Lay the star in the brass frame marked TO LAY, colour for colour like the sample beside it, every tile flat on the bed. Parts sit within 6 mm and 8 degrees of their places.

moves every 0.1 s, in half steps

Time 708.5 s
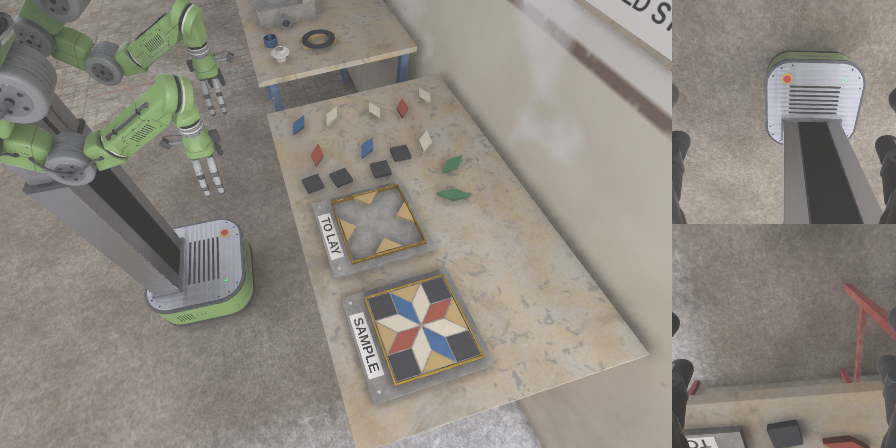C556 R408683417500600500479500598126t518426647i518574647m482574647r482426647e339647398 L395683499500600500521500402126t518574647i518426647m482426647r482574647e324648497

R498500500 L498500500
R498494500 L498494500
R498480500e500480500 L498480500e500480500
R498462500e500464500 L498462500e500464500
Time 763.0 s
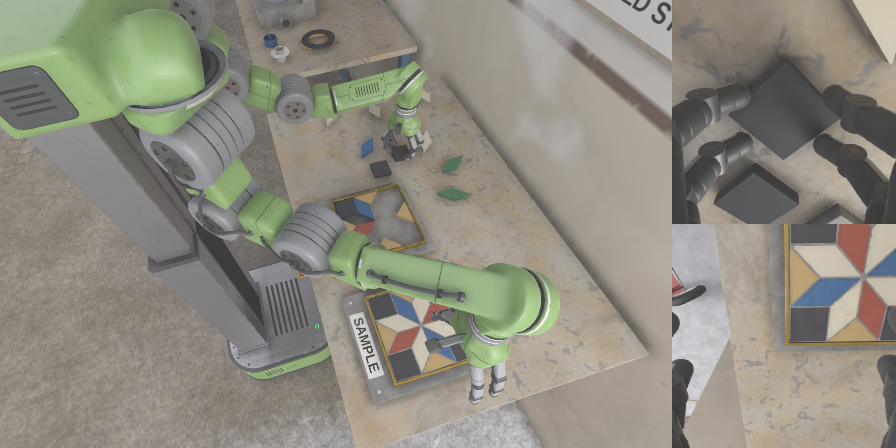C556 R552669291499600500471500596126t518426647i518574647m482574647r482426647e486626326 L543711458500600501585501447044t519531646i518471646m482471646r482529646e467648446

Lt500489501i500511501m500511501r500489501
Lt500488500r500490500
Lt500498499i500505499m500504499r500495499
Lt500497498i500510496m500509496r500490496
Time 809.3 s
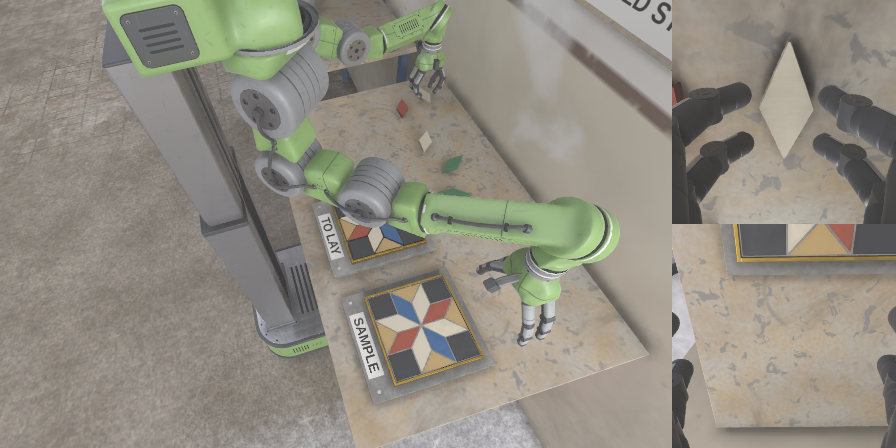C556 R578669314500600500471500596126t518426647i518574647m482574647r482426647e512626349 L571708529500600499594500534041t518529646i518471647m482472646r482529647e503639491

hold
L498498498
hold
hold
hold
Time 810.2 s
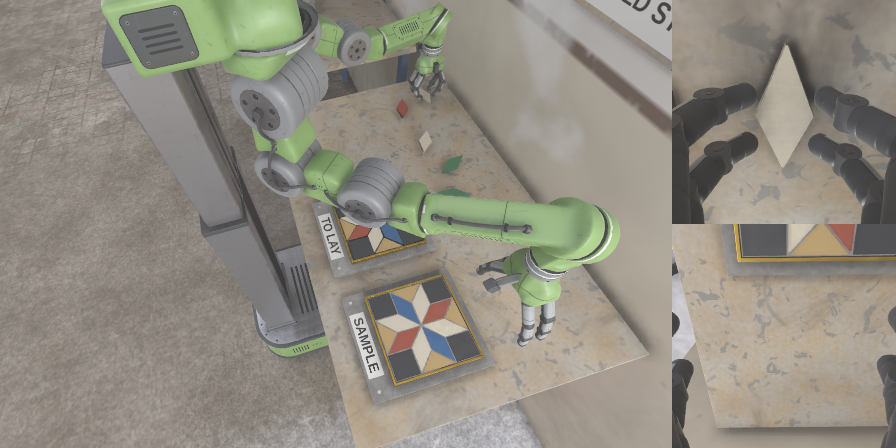C556 R578669314499600500471500596126t518426647i518574647m482574647r482426647e512626349 L571710528500600500594500533034t518526646i518475646m482475646r482525646e503639491

L498506500i500504499m500504499r500496499
Lt500499500i500502500m500501500r500498500
Lt500499500i500503500m500502500r500498500
Lt500495499i500507499m500506499r500493499
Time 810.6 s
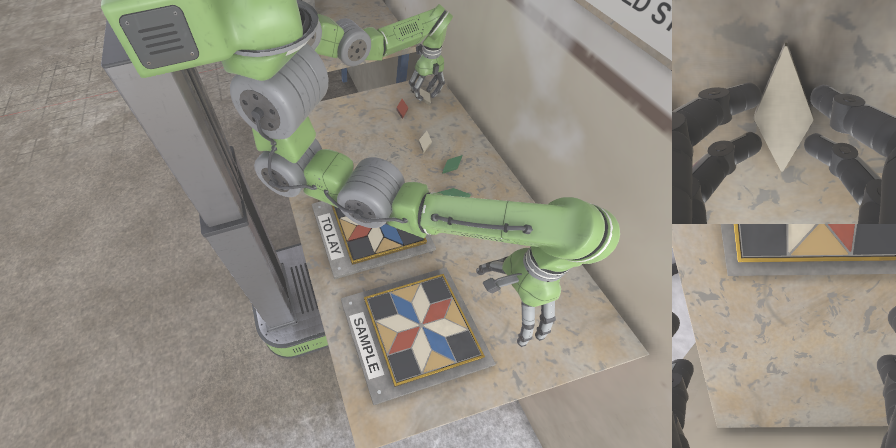C556 R578669314499600500471500596126t518426647i518574647m482574647r482426647e512626349 L571711528500600500594500533029t518524646i518478646m482477646r482522646e504639491

Lt500496500i500503500m500503500r500496500
Lt500491501i500507501m500508501r500492501
Lt500497501i500500501m500501501r500500501
Lt500498499i500506498m500504499r500495498
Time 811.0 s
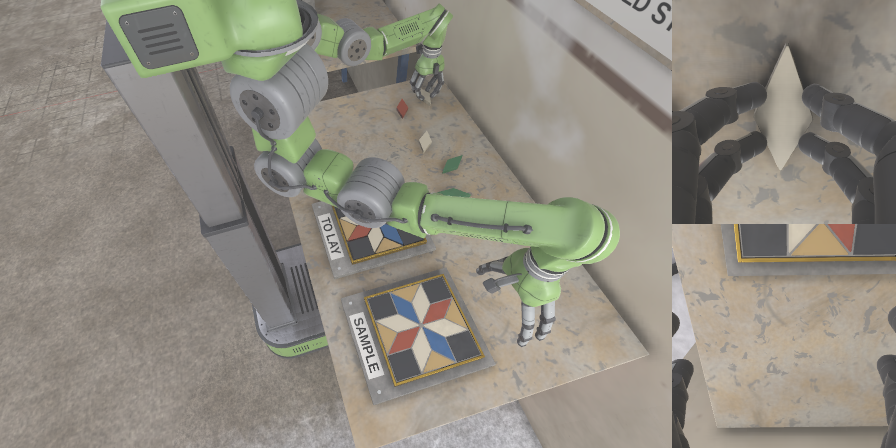C556 R578669314500600500471500596126t518426647i518574647m482574647r482426647e512626349 L571711528500600500594500533022t518519647i518481647m482481647r482519647e504639492

Lt500498497i500508496m500507496r500493496
Lm500507497r500493497
Li500505498m500505498r500495498
Lt500496499i500507498m500506498r500493498
Lt500496499i500509497m500508498r500491497
hold
Lt500496499i500511497m500510497r500489497
L498500500t500495499i500512496m500511496r500487496
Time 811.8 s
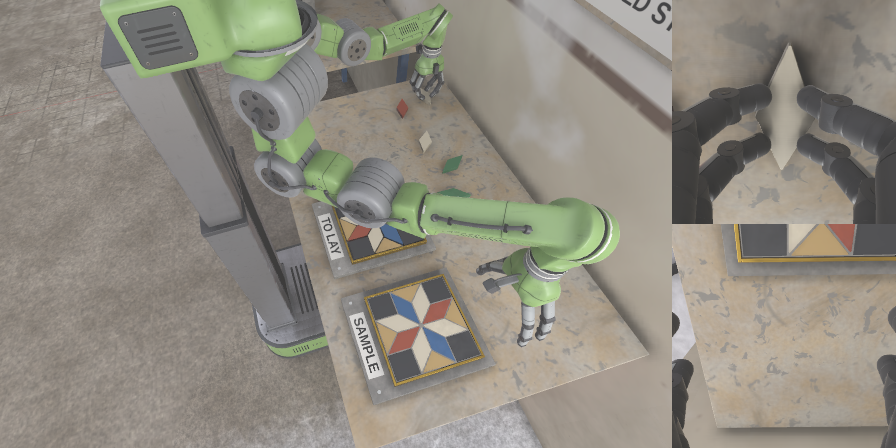C556 R578669314500600500471500596126t518426647i518574647m482574647r482426647e512626349 L571711528500600500594500533015t518515645i518484646m482484645r482517646e504639492

L498496500i500513496m500512496
L496484496500502500500
L494470490i500512495r500486495
L486452474500502500500
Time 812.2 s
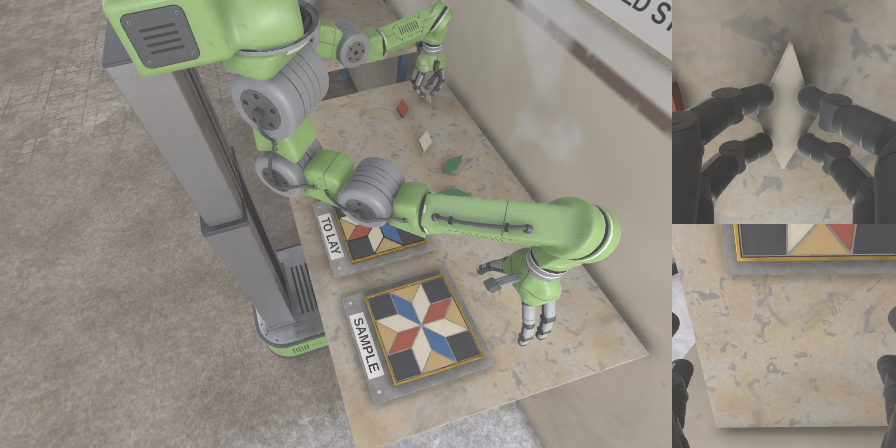C556 R578669314499600500471500596126t518426647i518574647m482574647r482426647e512626349 L571707527500600500595500532015t518516645i518485646m482485645r482518646e503640491

L477444452500504500500
L467454428500508500500
L459472410500510502500
L457488402500510502500
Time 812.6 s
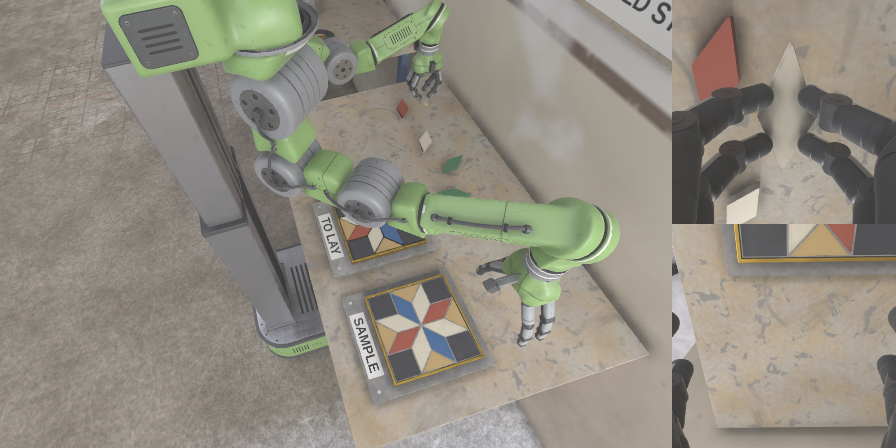C556 R578669314499600500471500596126t518426647i518574647m482574647r482426647e512626349 L564698511500600501596499527015t518516645i518485646m482485645r482518646e494646482

L457496400498510502500
L457500400498510502500
L457502400498510502500
L457502400498510500500
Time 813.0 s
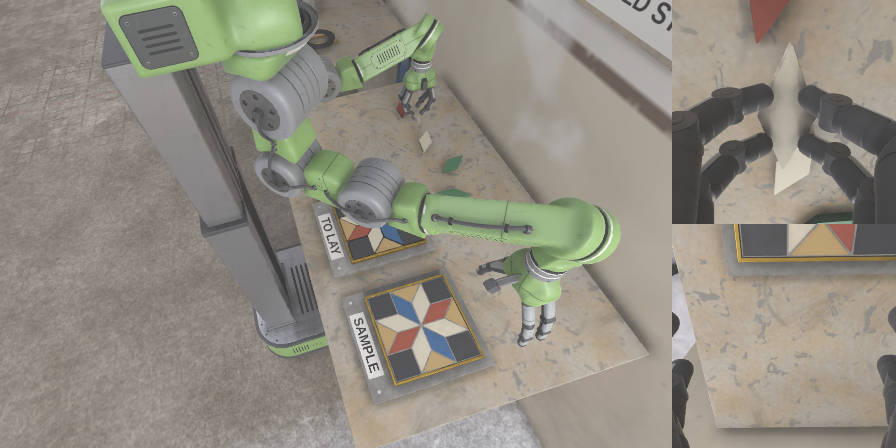C556 R578669314499600500471500596126t518426647i518574647m482574647r482426647e512626349 L555699489500600501598500520015t518516645i518485646m482485645r482518646e484652471

L455500401498512500500
L455500401498512502500
L457500400500510502500
L457500400500510500500
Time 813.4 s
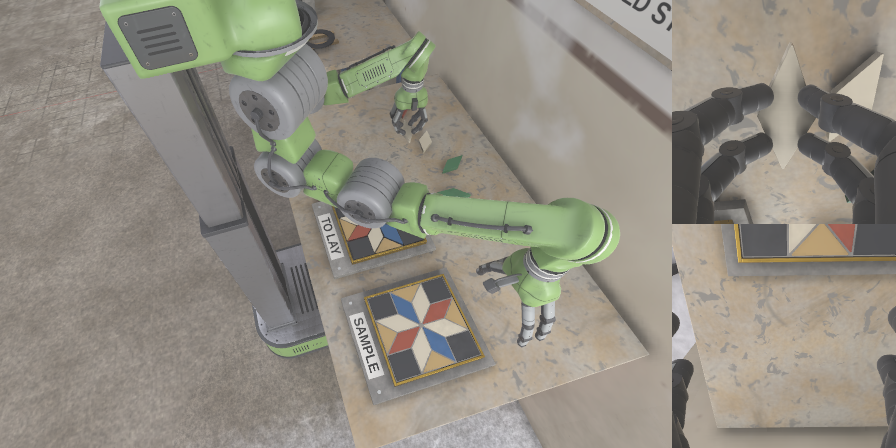C556 R578669314499600500471500596126t518426647i518574647m482574647r482426647e512626349 L547698468500600501599500512015t518516645i518485646m482485645r482518646e473656464

L455500403498510500500
L457500402498510502500
L457500402498510502500
L457500402498510500500
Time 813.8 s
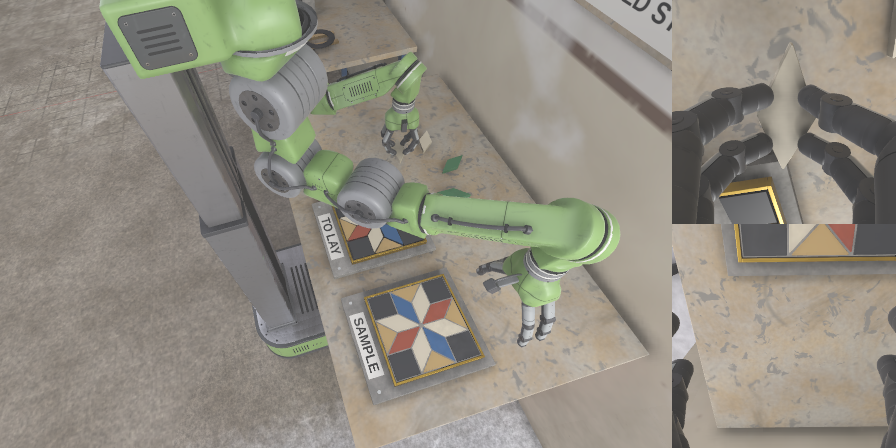C556 R578669314499600500471500596126t518426647i518574647m482574647r482426647e512626349 L538699446500600501600500504015t518516645i518485646m482485645r482518646e466657459

L455500401498510500500
L455500401498510500500
L455500403498510502500
L457500402498512502500
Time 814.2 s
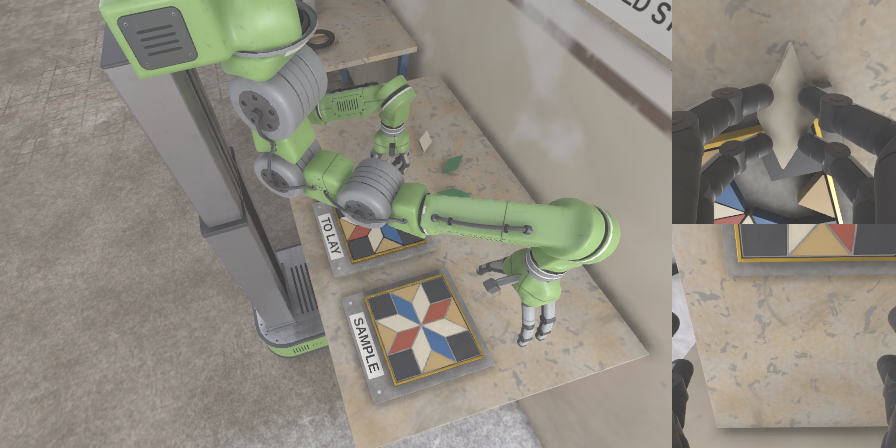C556 R578669314499600500471500596126t518426647i518574647m482574647r482426647e512626349 L529699425500600501600500497015t518516645i518485646m482485645r482518646e462658456

L459500404498512500500
L461504410498510500500
L465508422498508500500
L473512444
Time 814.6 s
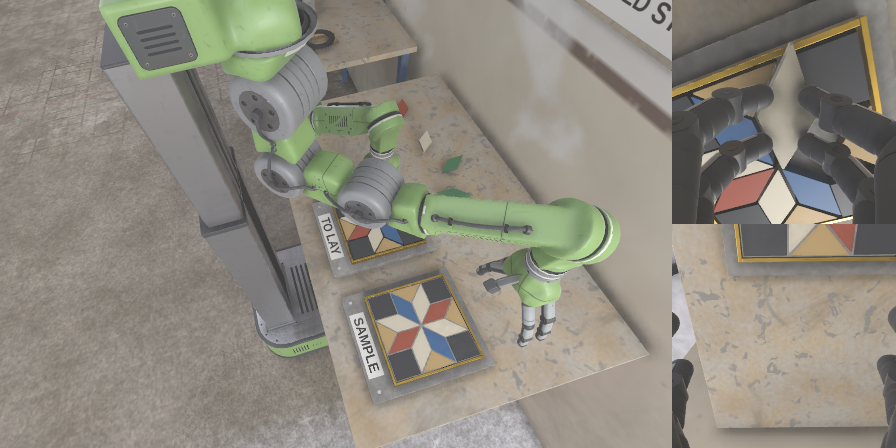C556 R578669314499600500471500596126t518426647i518574647m482574647r482426647e512626349 L522700407500600501599500490015t518516645i518485646m482485645r482518646e463659451

L484514468498502500500
L492510486
L496502496498502500500
L498498502
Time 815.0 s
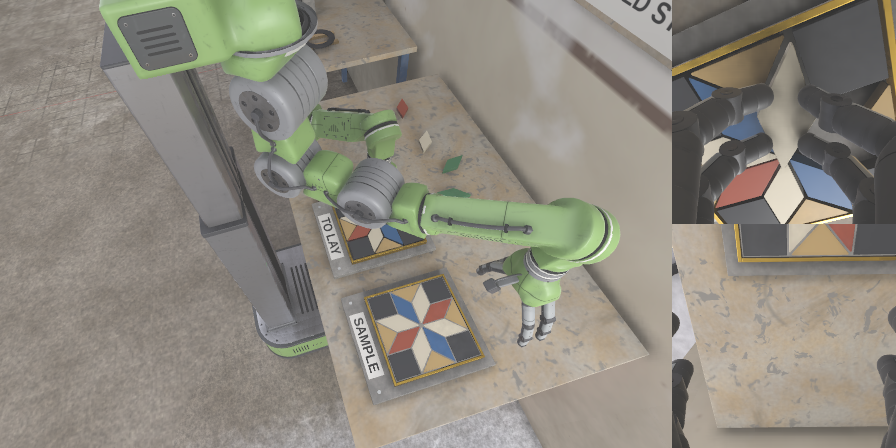C556 R578669314499600500471500596126t518426647i518574647m482574647r482426647e512626349 L521702404500600500599500489015t518516645i518485646m482485645r482518646e463660450

hold
hold
L498502502500496500500
L500504502500494500500
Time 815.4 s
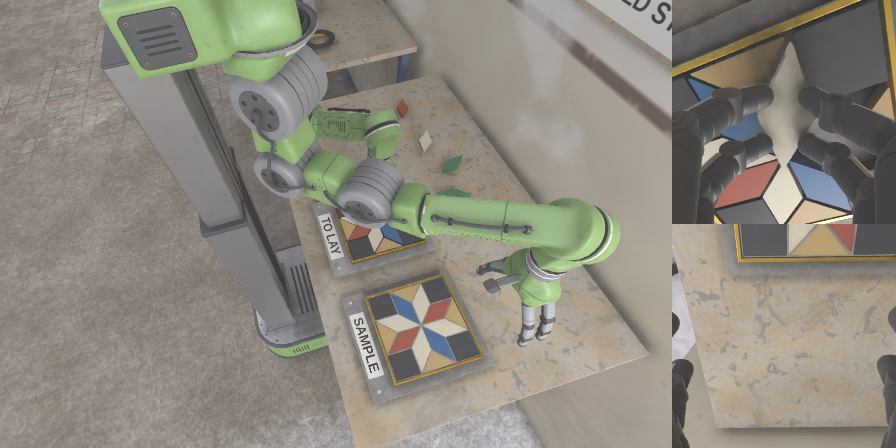C556 R578669314499600500471500596126t518426647i518574647m482574647r482426647e512626349 L521702404500600500600500490015t518516645i518485646m482485645r482518646e463660450

L500506502
L498508502
L498510502
L498510502498496500500
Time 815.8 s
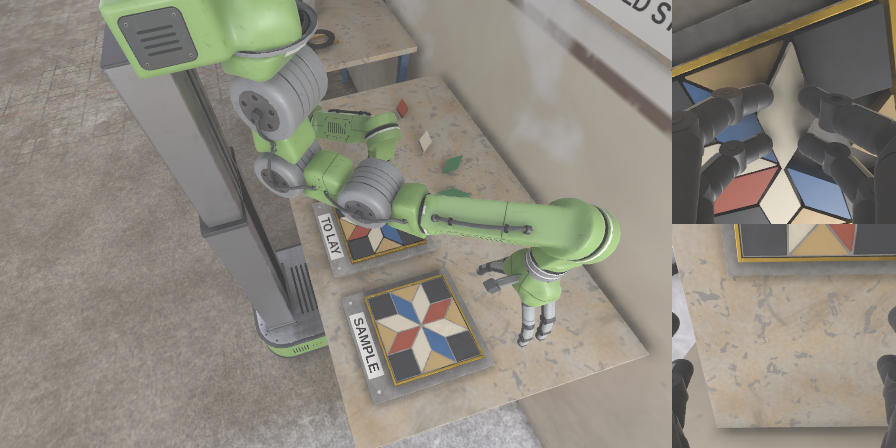C556 R578669314499600500471500596126t518426647i518574647m482574647r482426647e512626349 L521705404500600500600500492015t518516645i518485646m482485645r482518646e463661450

L498508502498492500500
L498506502500492500500t500495498i500509496m500509497r500488495
L498502500t500500499i500502499m500502499r500495498
Lt500505501i500495501m500495501r500502500
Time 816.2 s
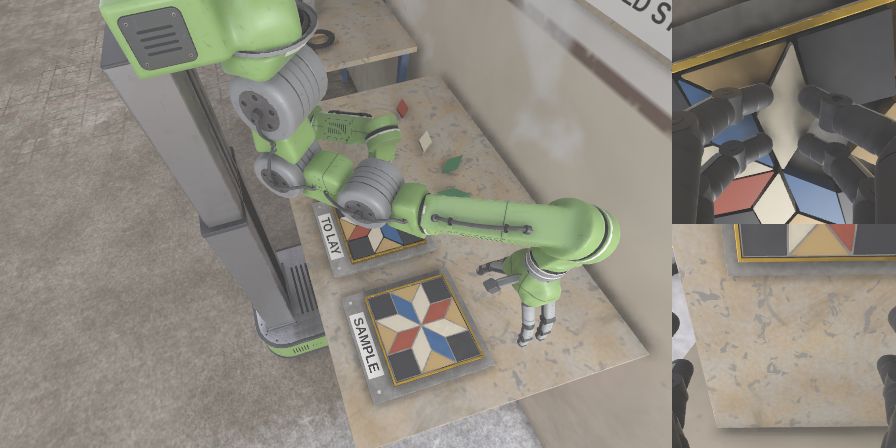C556 R578669314499600500471500596126t518426647i518574647m482574647r482426647e512626349 L521706404499600500600501496015t518516645i518485646m482485645r482518646e462661451

Lt500506501i500493501m500493501r500504500
Li500492501m500493501r500505500
Li500495501
Li500498500
hold
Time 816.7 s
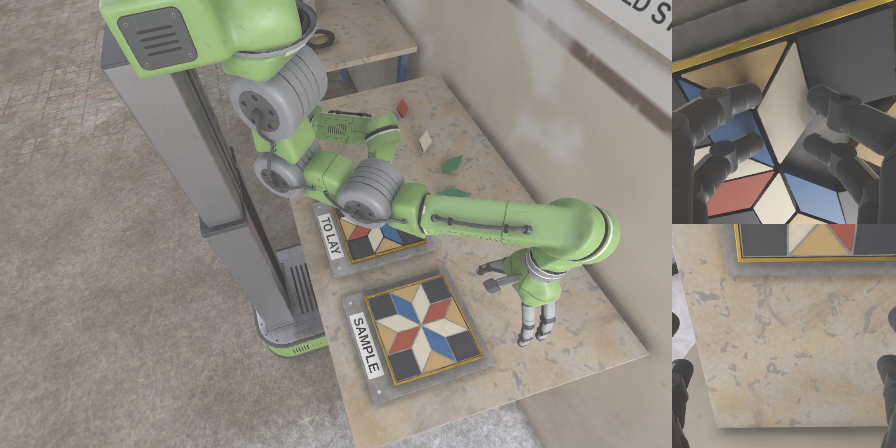C556 R578669314499600500471500596126t518426647i518574647m482574647r482426647e512626349 L521706404500600500600500496028t518522646i518478647m482478646r482522646e462661451

hold
L500486512t500504500i500496500m500496500r500504500
L504474526t500507500i500494500m500494500r500506500
L511472552i500494500
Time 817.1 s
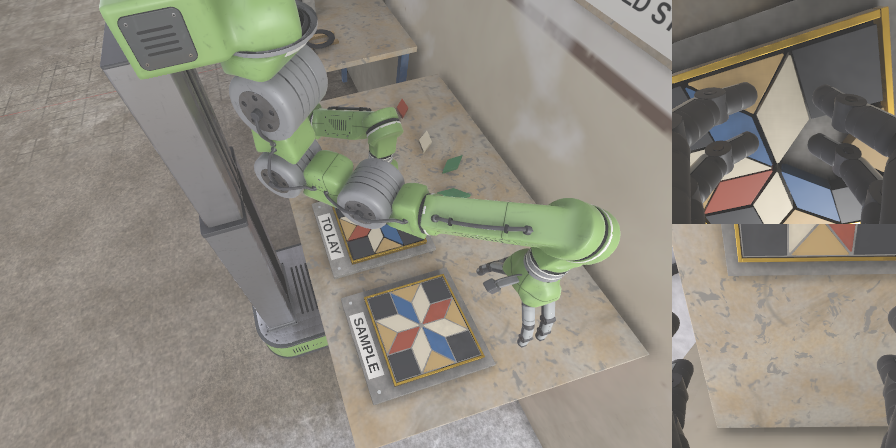C556 R578669314499600500471500596126t518426647i518574647m482574647r482426647e512626349 L522702407500600500600500496037t518526646i518474647m482474646r482526646e462660451

L517476576
L523486592
L525494600
L525498602502502500500
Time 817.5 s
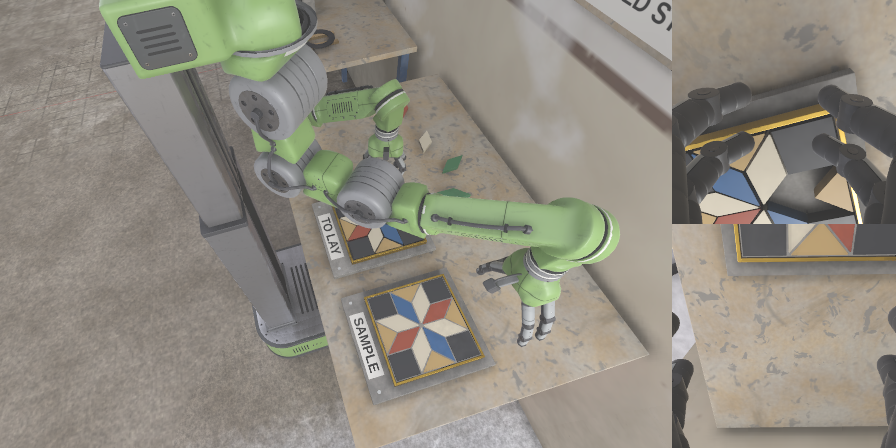C556 R578669314499600500471500596126t518426647i518574647m482574647r482426647e512626349 L527700427499600499600501496041t518529646i518471647m482472646r482528646e460659456

L525500602
L525500602
L525500602
L527500602502502498500
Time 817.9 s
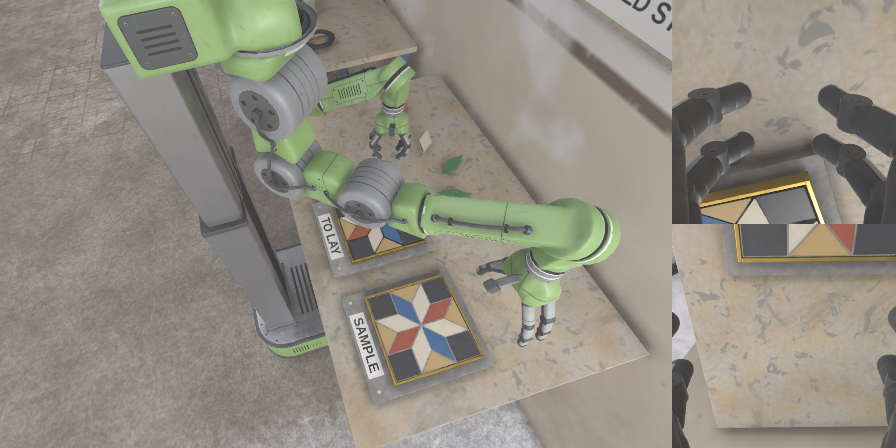C556 R578669314499600500471500596126t518426647i518574647m482574647r482426647e512626349 L533700449499600499600501495041t518529646i518471647m482472646r482528646e459658460

L527500602
L527500604
L525500604
L525498602
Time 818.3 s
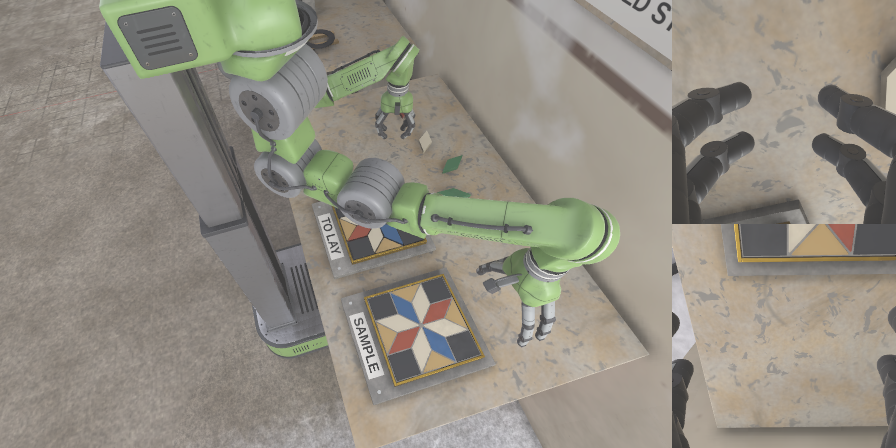C556 R578669314500600500471500596126t518426647i518574647m482574647r482426647e512626349 L538700471500600499600500494041t518529646i518471647m482472646r482528646e463657463

L527498602502502500500
L527498602
L525500602
L525500602
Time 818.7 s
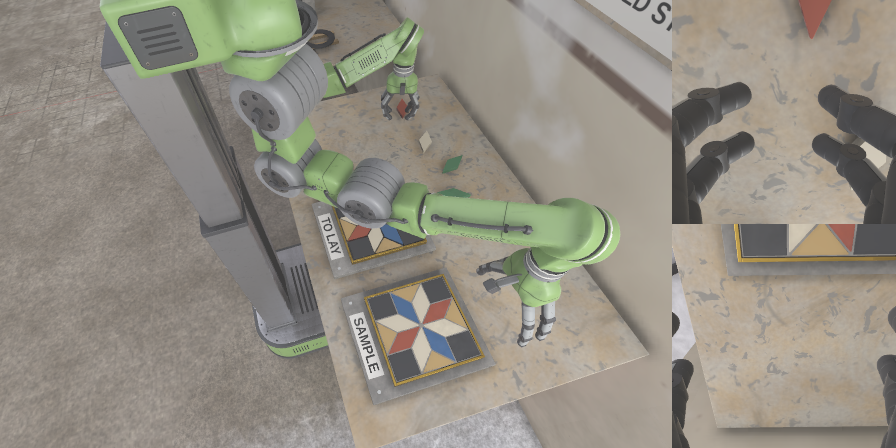C556 R578669314500600500471500596126t518426647i518574647m482574647r482426647e512626349 L544700493499600499600501493041t518529646i518471647m482472646r482528646e472655468

L527504602502502498500
L523516592
L519528580
L513532554
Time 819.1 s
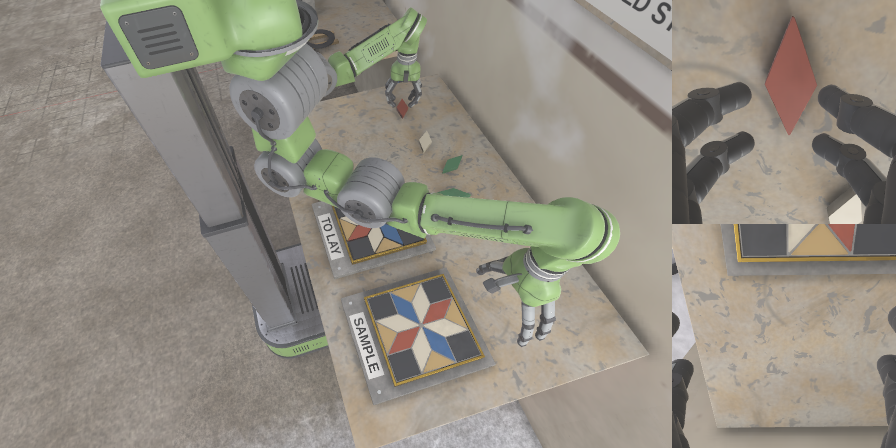C556 R578669314500600500471500596126t518426647i518574647m482574647r482426647e512626349 L549705511499600499600501492041t518529646i518471647m482472646r482528646e480653477

L506530526
L502518508
L498506502
hold
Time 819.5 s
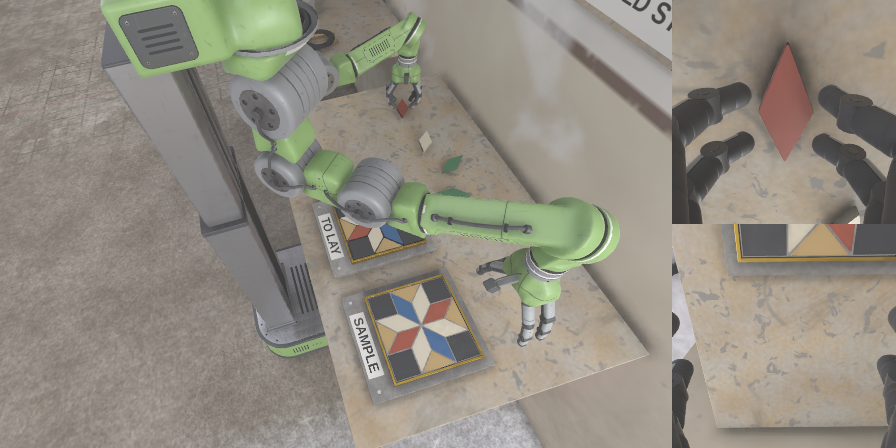C556 R578669314500600500471500596126t518426647i518574647m482574647r482426647e512626349 L549708513500600500600500492041t518529646i518471647m482472646r482528646e481653478

hold
hold
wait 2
L500500500
hold
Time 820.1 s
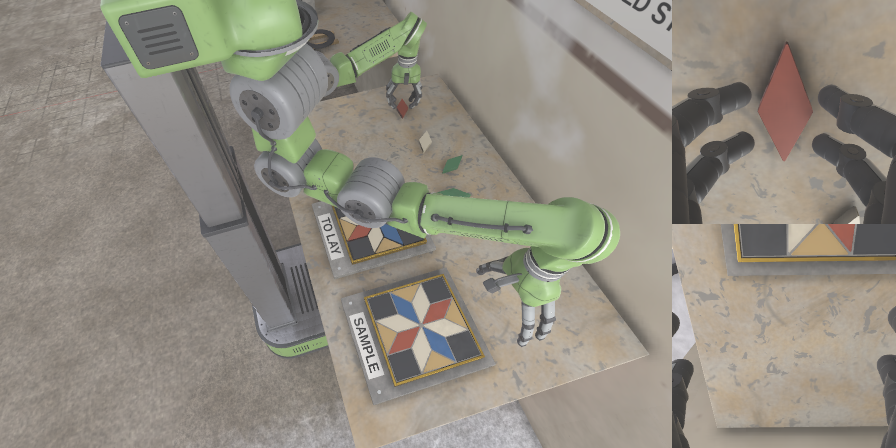C556 R578669314499600500471500596126t518426647i518574647m482574647r482426647e512626349 L550708513500600500600500492041t518529646i518471647m482472646r482528646e481653478

hold
hold
L498506498i500501500m500501500
L498512498t500496500i500506499m500506499r500494499
L498514498t500499500i500502500m500502500r500499500
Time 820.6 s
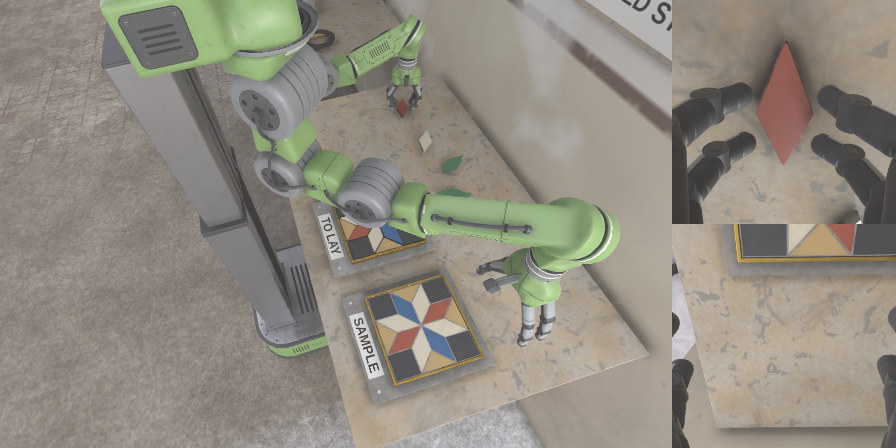C556 R578669314499600500471500596126t518426647i518574647m482574647r482426647e512626349 L550710513500600500600500492037t518527646i518474646m482474646r482526646e481654478

L498510500t500496500i500504500m500504500r500496500
Lt500499500i500502500m500502500
L498500500t500495499i500508498m500507498r500493499
L498500500t500497500i500504500m500503500r500497500
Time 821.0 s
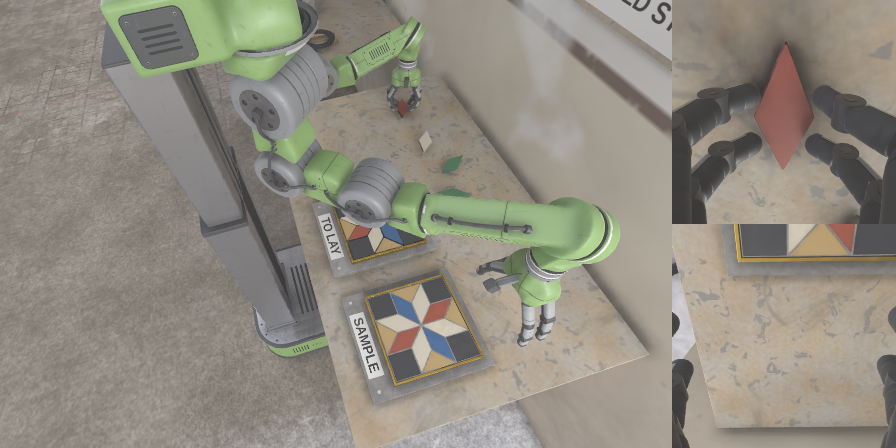C556 R578669314499600500471500596126t518426647i518574647m482574647r482426647e512626349 L550711513500600500600500492029t518523646i518479646m482479645r482522646e481654478

Lt500492501i500508501m500507501r500493501
Lt500490501i500509501m500509501r500490501
Lt500492500i500506500m500507500r500493500
Lt500499498i500504497m500503498r500497498
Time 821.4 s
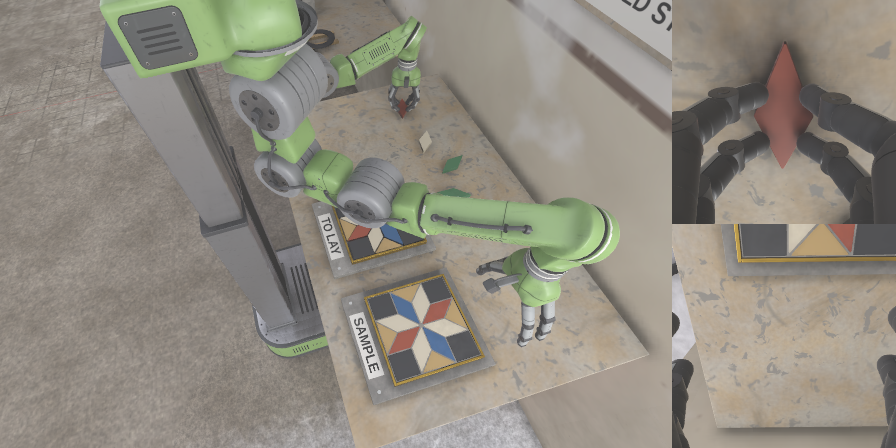C556 R578669314500600500471500596126t518426647i518574647m482574647r482426647e512626349 L550710513500600500600500492018t518516647i518483647m482483647r482517647e481654478

Lt500499497i500508495m500505496r500495496
Lt500493497i500512496m500511496r500489496
Lt500491498i500513497m500512497r500487497
Li500514497
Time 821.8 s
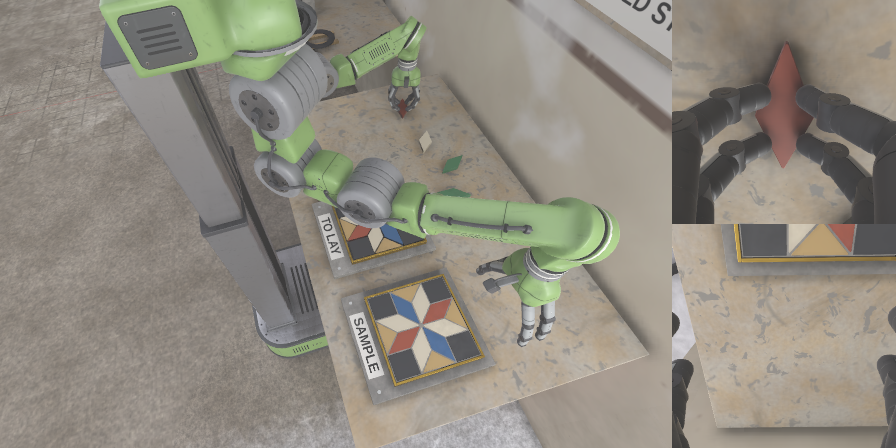C556 R578669314500600500471500596126t518426647i518574647m482574647r482426647e512626349 L550710513500600500600500492015t518514646i518484646m482484646r482517647e481654478

Lm500512496r500487496
hold
L498502500
L496488496
L496470490498502500500
L494452470500506500500
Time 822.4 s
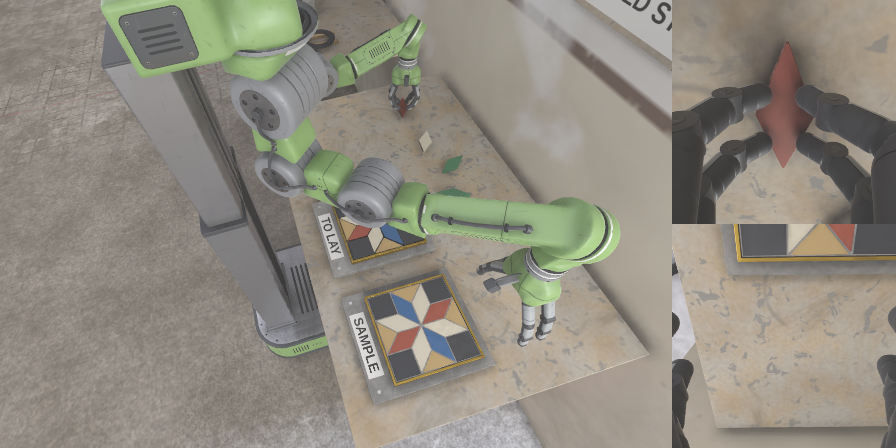C556 R578669314499600500471500596126t518426647i518574647m482574647r482426647e512626349 L550708512500600500600500492014t518514646i518484647m482485647r482517647e481653477

L485446444500512500500
L481456418500518500500
L479474400498520500500
L479490392498522500500
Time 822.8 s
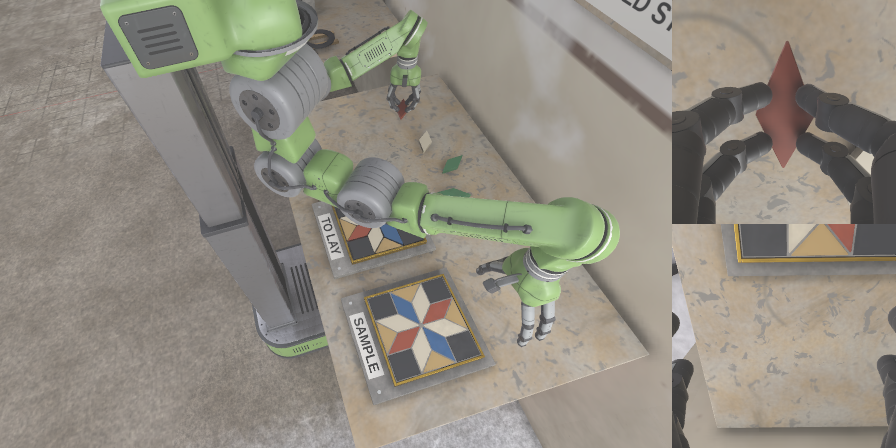C556 R578669314499600500471500596126t518426647i518574647m482574647r482426647e512626349 L547699496501600500598500481014t518514646i518484647m482485647r482517647e475653471

L479496390498522500500
L479500390500524502500
L479500392498524502500
L479500392498522500500
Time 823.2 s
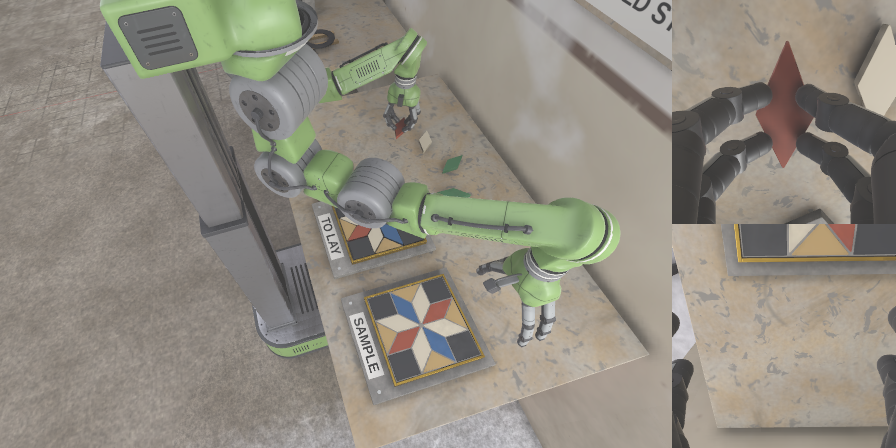C556 R578669314499600500471500596126t518426647i518574647m482574647r482426647e512626349 L543699472500600500593500464014t518514646i518484647m482485647r482517647e468655464

L477498390498522500500
L477498392498522500500
L479498392498522500500
L479500392498522500500
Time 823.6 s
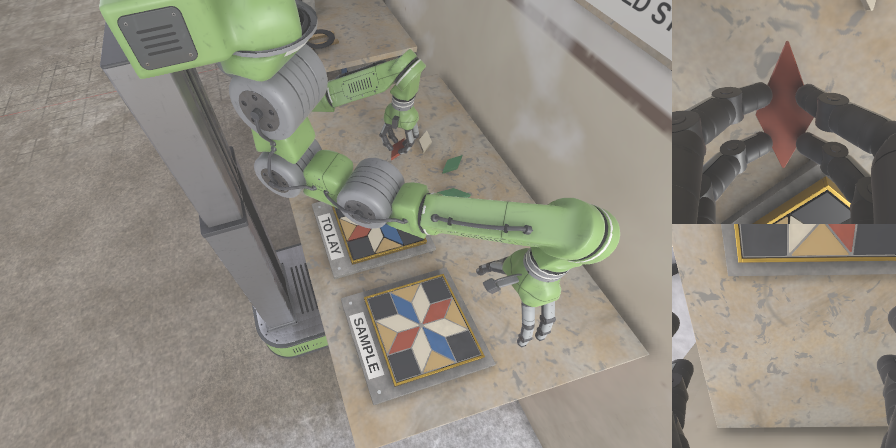C556 R578669314499600500471500596126t518426647i518574647m482574647r482426647e512626349 L539699448500600500586500449014t518514646i518484647m482485647r482517647e465655459

L479498392498524500500
L479498392498524500500
L479498392498522500500
L479498392498522500500
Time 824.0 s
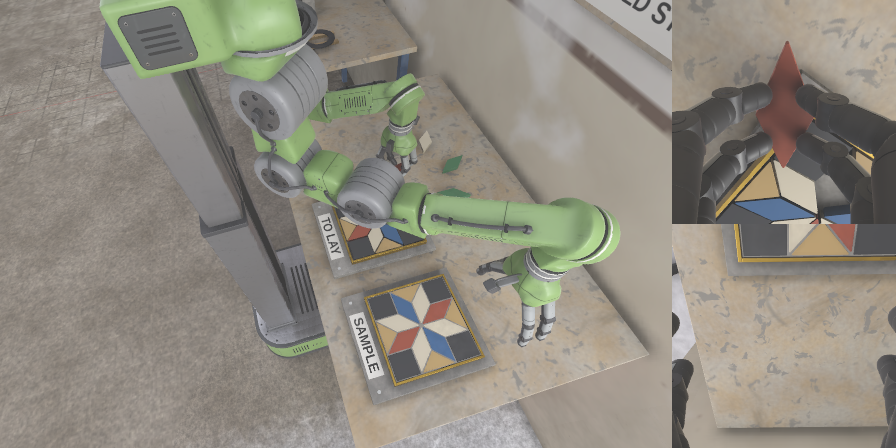C556 R578669314499600500471500596126t518426647i518574647m482574647r482426647e512626349 L535698425500600500576500435014t518514646i518484647m482485647r482517647e466655454

L479500394498522500500
L481504402498520500500
L483508414498518500500
L487510436498514500500
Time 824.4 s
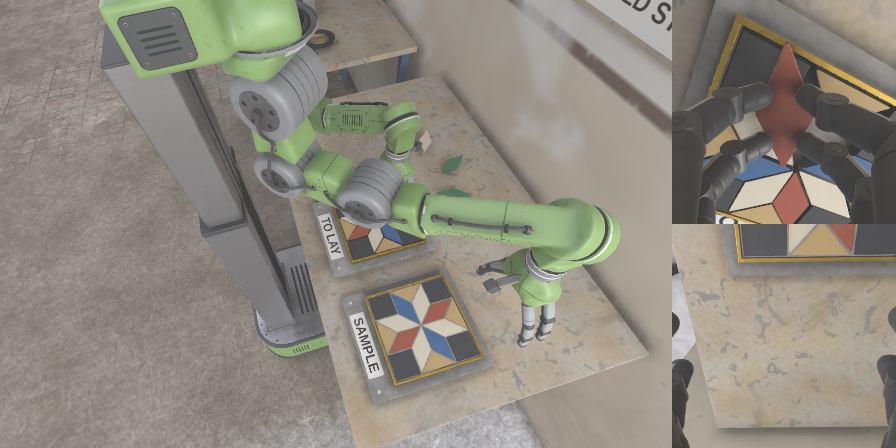C556 R578669314499600500471500596126t518426647i518574647m482574647r482426647e512626349 L531700404500600500566500425014t518514646i518484647m482485647r482517647e470655447

L492514462498508500500
L494510484
hold
hold
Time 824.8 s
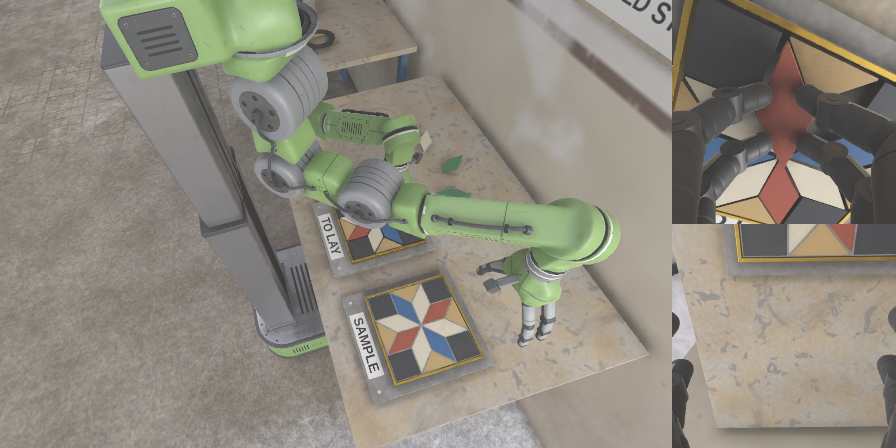C556 R578669314499600500471500596126t518426647i518574647m482574647r482426647e512626349 L531702398500600500563500422014t518514646i518484647m482485647r482517647e471655445

L498498502
hold
L496502502
L494506502
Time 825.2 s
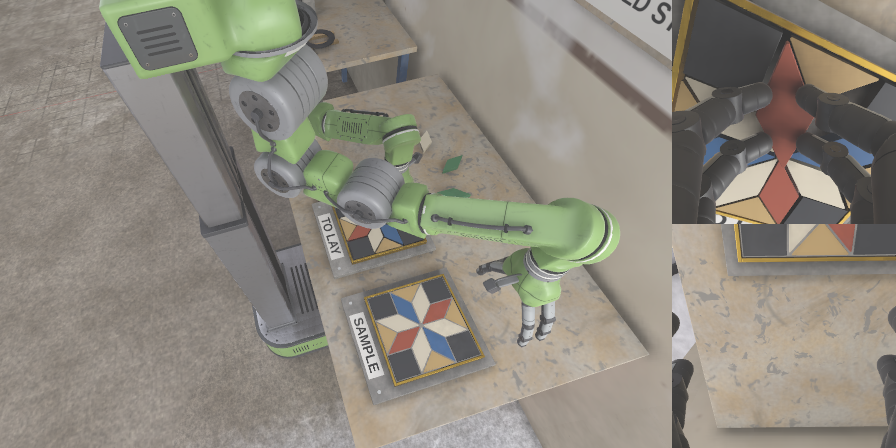C556 R578669314499600500471500596126t518426647i518574647m482574647r482426647e512626349 L530702399500600500563500422014t518514646i518484647m482485647r482517647e470655445

L496508502
L498508502
L498510502
L498510502500498498500
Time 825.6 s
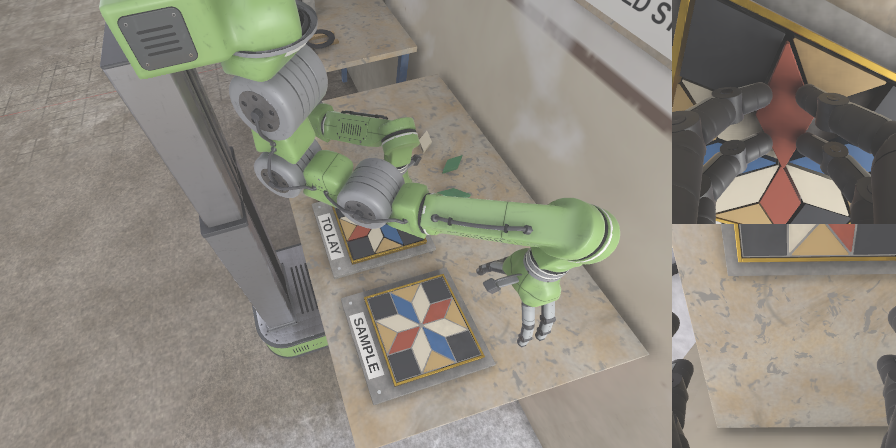C556 R578669314499600500471500596126t518426647i518574647m482574647r482426647e512626349 L530704399500600500563500422014t518514646i518484647m482485647r482517647e470656445

L498510500500494498500
L496506500500494500500t500495498i500511495m500510496r500489496
Lt500499499i500505497m500504498r500495497
L498500502t500504500i500498499m500498500r500501499
